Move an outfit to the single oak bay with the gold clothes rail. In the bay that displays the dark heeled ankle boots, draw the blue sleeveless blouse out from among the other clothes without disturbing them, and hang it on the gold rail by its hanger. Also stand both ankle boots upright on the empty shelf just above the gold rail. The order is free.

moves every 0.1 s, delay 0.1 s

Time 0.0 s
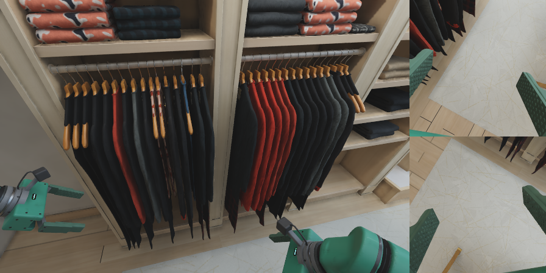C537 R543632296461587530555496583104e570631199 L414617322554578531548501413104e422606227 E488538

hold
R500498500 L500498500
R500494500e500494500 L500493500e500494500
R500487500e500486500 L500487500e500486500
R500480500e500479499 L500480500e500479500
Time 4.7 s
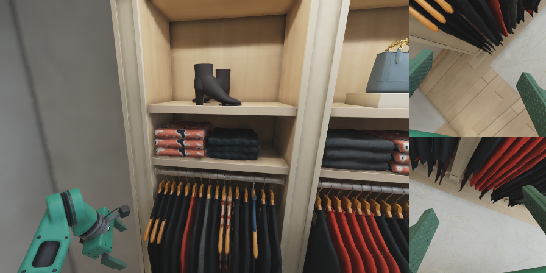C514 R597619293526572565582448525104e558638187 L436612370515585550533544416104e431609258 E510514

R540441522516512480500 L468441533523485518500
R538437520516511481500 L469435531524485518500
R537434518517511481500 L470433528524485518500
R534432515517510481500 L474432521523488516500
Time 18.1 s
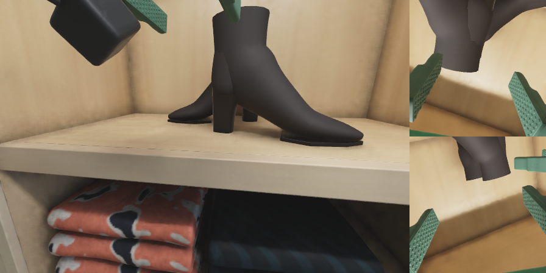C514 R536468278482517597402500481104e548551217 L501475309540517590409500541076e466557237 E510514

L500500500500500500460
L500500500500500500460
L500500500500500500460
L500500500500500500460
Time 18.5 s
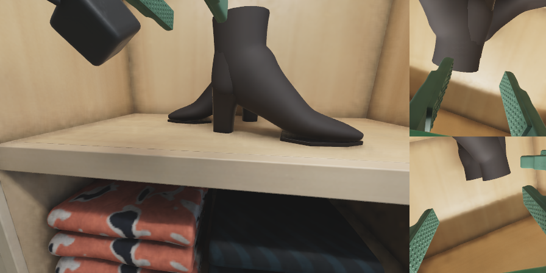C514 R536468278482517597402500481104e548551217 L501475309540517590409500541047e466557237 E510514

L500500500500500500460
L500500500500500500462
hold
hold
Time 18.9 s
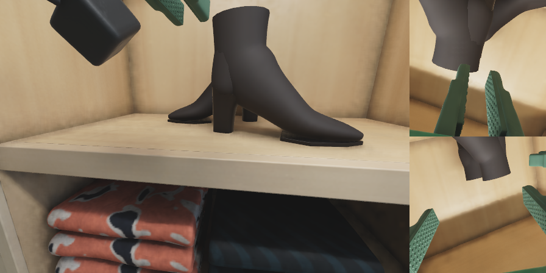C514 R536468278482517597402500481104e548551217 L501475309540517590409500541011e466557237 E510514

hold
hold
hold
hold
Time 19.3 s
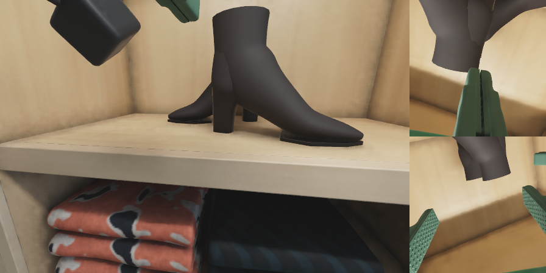C514 R536468278482517597402500481104e548551217 L501475309540517590409500541000e466557237 E510514

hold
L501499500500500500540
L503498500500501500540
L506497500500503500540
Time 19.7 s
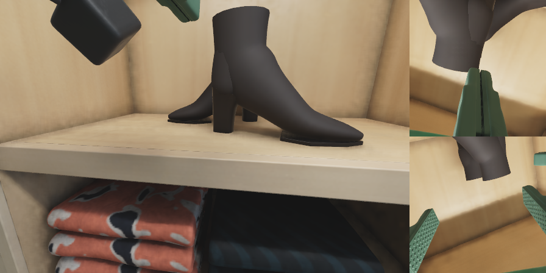C514 R536468278482517597402500481104e548551217 L502475309540517590409500541000e466557237 E510514

L507496500500504500540
L508495501500505500540
L509494501500505500540
L509494501500505500540
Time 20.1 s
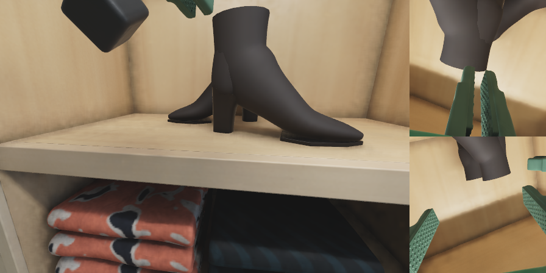C514 R536468278482517597402500481104e548551217 L505473310546517587411500547018e466555237 E510514

L509495500500505500540
L506497500500503500540
L504497500500502500540
L502499500500501500540
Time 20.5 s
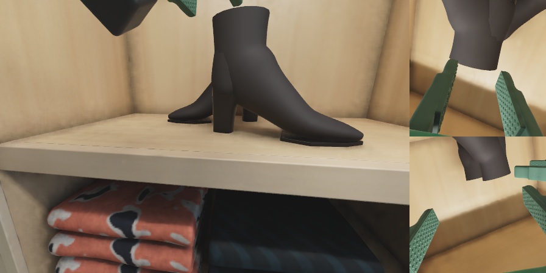C514 R536468278482517597402500481104e548551217 L508471310550517585414500551054e465553238 E510514

L501500500500501500540
L500500500500500500540
hold
hold
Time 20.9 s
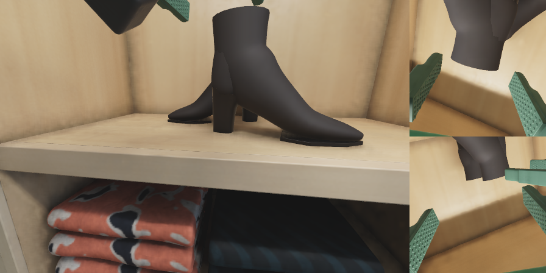C514 R536468278482517597402500481104e548551217 L508471310550518585414500551086e465552238 E510514

hold
hold
L502501504
L505502510
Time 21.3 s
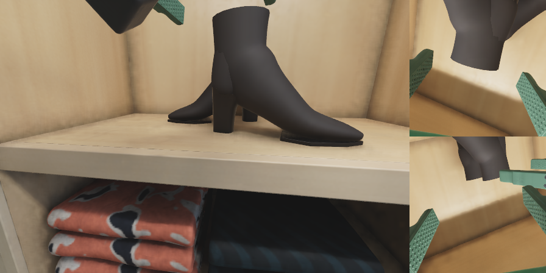C514 R536468278482517597402500481104e548551217 L508471310550517585414500551103e465552238 E510514

L510504519
L514505524
L516506527
L515505526
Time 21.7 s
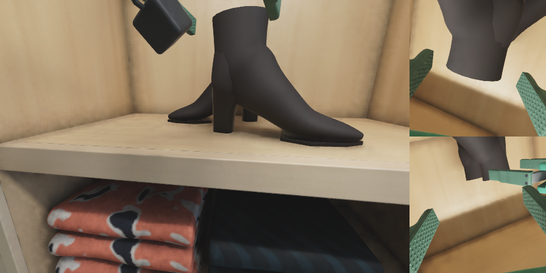C514 R536468278482517597402500481104e548551217 L513473319550518585414500551103e466552240 E510514

L513504524
L512504522
L510504516
L506503510
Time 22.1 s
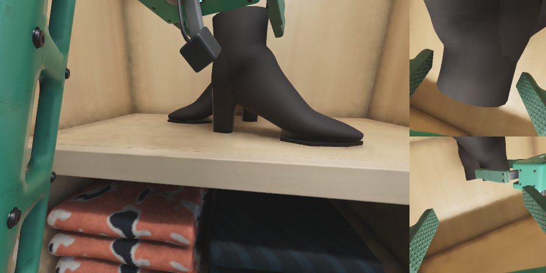C514 R536468278482517597402500481104e548551217 L518475327550518585414500551103e467551242 E510514

hold
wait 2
L500500500500500500460
L500499500500500500460
L500500500500500500460
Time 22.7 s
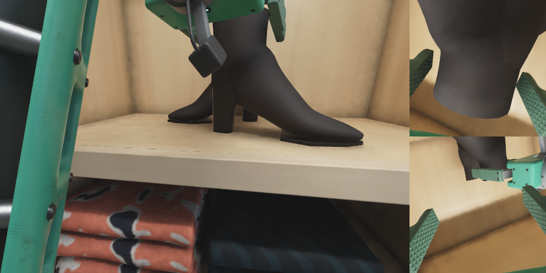C514 R536468278482517597402500481104e548551217 L519475328550518585414500551103e468551242 E510514

L500500500
L500500500500500500460
L500499500500500500460
L500500500500500500460
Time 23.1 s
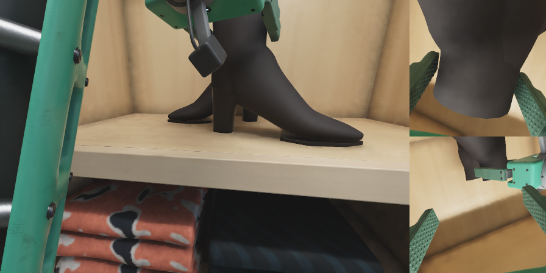C514 R536468278482517597402500481104e548551217 L519475328550518585414500551085e468551242 E510514

L500500500500500500490
L500500500500500499490
L500500500500500499490
hold
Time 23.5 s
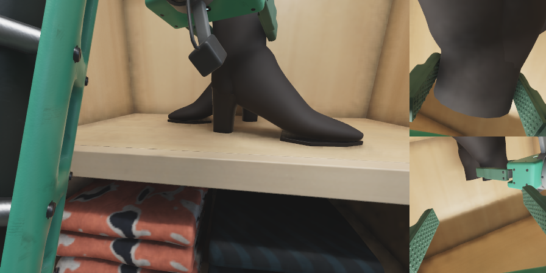C514 R536468278482517597402500481104e548551217 L519475328550517585414500551081e468551242 E510514

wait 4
L500496499
L499491498500500500500
L496482492
L491477485
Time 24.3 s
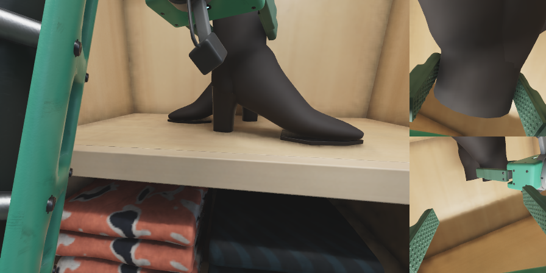C514 R536467278482517597402500481104e548551217 L518473328550518585414499551081e468548242 E510514

L483479475
L476485469
R500500501 L469490464
R500500503 L464494464500499499500
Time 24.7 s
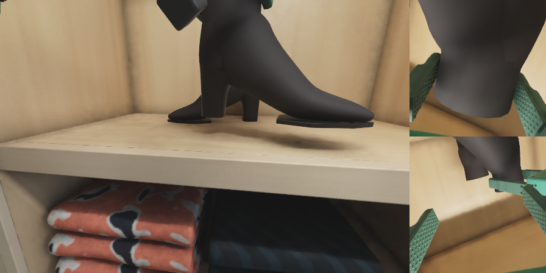C514 R536468278482517597402500481104e548551217 L512467319550517585414499551081e466545240 E510514

R498501513e499501509 L459496466500498499500
R496501525 L454497469
R494502541 L452498474500497500500
R494502550 L449499477500496500500
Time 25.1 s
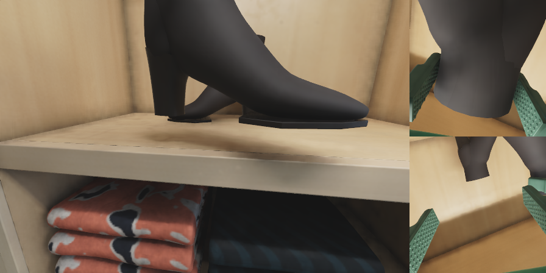C514 R535467285481518597402500481104e547550221 L494465305549517586413500550081e456547237 E510514

R493503557 L447500479500496499500
R492503558 L444500481500496499500e463503502
R492503557e497500509 L445500482500496500500e461501505
R493503557 L445500483500496500500
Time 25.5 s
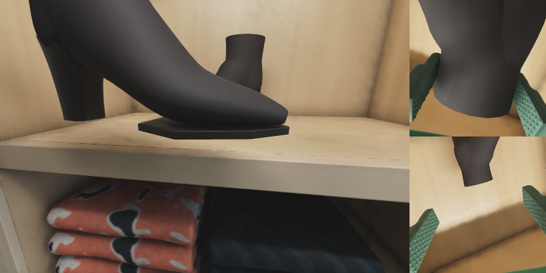C514 R533469307481518597402500481104e546550227 L473465296544517588411500545081e442549237 E510514

R493503555 L446500483499496499500
R493503551 L446500483499496499500
R495502538501499500500 L448500484500496500500
R497501525 L451500485500496500500
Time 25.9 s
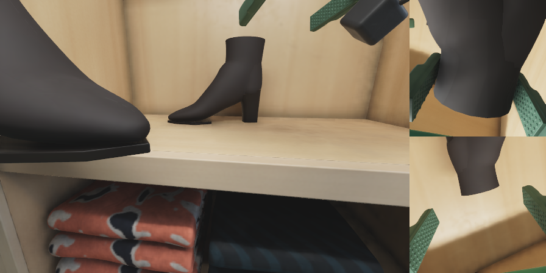C514 R530471328481518597402500481104e546546230 L452466289540517590409500541081e424550232 E510514

R499499512501500500500 L463500489500497499500
L476499493500498499500
L488500498
hold
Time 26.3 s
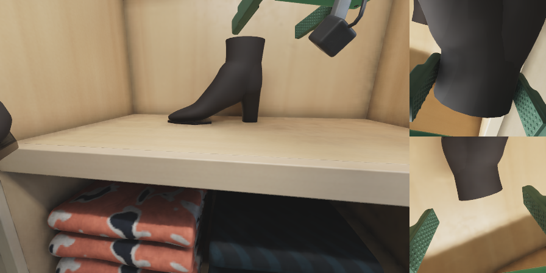C514 R530471333481518597402500480104e546545231 L439466285537517591407500538081e416550228 E510514

hold
L500499500
hold
R499501504
R498503511
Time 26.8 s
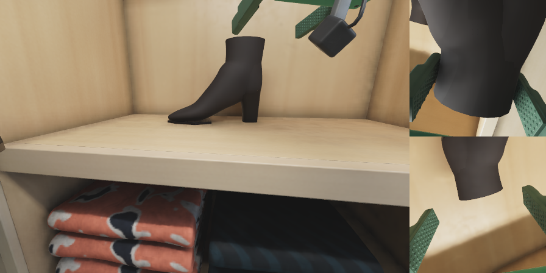C514 R530471332481517597402500481104e545545231 L438466285537518591407500538081e415550227 E510514

R495505522
R493505531
R492507536
R492506535
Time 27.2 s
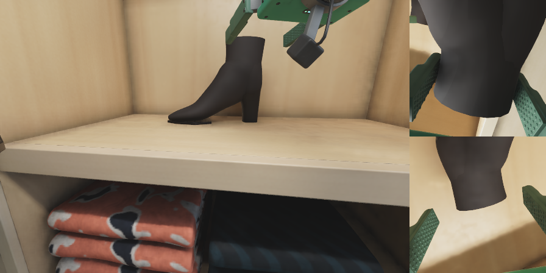C514 R528473342481518597402500481104e545543233 L438466285537518591407500538081e415550227 E510514

R493506533
R493505531
R495505526
R496503518
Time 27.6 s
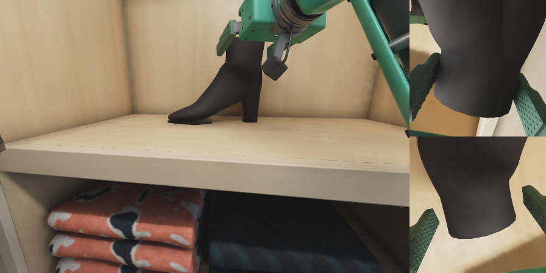C514 R525475356481518597402500481104e544536235 L438466285537517591407500538081e415550227 E510514

R498501510
hold
R500500501
hold
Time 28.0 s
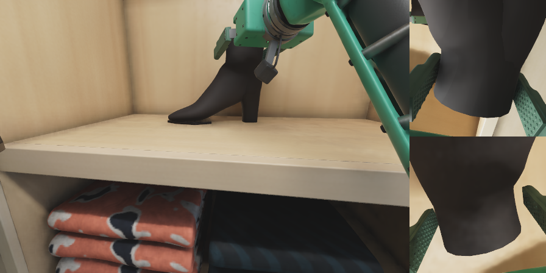C514 R524476359481518597402500481104e544535235 L438466285537518591407500538081e415550227 E510514

R500500500500500500460
R500500500500500500460
R500500500500500500460
hold
hold
